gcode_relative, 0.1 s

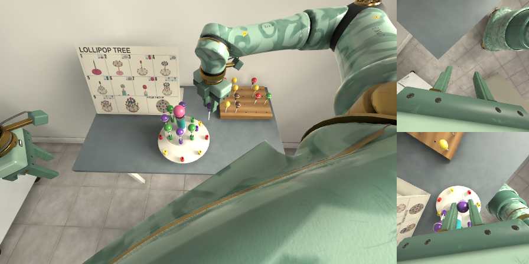R 374 -264 219, -1 -1 -100, -99 -17 1, 24. L 432 219 233, 0 0 -100, -100 -2 0, 48. Base. Head -33 60. Camera 102 -37 638, 42 -28 -86, -55 -83 0

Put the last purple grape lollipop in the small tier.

T1 G91 G1 X-1.1 Y13.1 Z2.3 A0.0 B0.0 C0.0 S0.1
